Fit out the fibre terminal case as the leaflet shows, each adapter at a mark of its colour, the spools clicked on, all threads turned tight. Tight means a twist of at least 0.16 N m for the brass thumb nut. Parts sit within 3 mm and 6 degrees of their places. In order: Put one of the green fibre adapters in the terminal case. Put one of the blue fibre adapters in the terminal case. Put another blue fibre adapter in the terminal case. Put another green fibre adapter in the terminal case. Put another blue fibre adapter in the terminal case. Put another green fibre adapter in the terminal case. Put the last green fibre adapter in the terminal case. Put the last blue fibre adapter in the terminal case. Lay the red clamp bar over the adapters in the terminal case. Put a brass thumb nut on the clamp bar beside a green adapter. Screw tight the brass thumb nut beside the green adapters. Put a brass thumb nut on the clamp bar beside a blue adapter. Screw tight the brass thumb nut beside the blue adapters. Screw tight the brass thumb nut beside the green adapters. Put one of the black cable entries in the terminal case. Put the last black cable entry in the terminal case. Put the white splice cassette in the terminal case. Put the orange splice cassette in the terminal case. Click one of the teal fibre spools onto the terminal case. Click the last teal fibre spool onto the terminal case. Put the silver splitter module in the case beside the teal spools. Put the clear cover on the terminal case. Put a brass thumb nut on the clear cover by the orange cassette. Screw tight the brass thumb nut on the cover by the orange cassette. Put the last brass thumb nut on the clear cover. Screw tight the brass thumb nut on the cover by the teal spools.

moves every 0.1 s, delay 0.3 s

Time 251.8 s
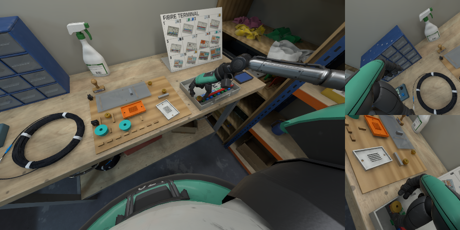C555 R532601351500600500411500545039t515520624i524574625m506574625r490540566l478539560e614536285 L382515278500600500548500412096t515512623i521394624m504394625r487393622l472396602e375524198 E482552

R500486500
Rt500501500
hold
hold
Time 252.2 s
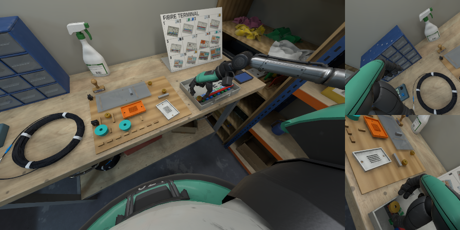C555 R532598351500600500411500545042t515518624i524575625m506575625r490540566l478539560e615536285 L382515278500600500548500412096t515512623i521394624m504394625r487393622l472396602e375524198 E482552

R503501495
R505502490t500503500i500497500m500497500
R504506491t500504500i500498500m500498500r500500499
R501509496t500512498i499494499m500494498r500500497l501500498
R500507500t500502500i500498500m500499500r501500500l501500500
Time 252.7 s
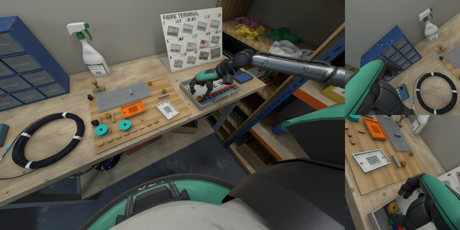C555 R532597350500600500411500545041t516519624i524575625m506575625r490540566l478539560e615535284 L382515278500600500548500412096t515512623i521394624m504394625r487393622l472396602e375524198 E482552

Rt499498500r500500501
Ri500501500l500500501
Ri500501500
hold
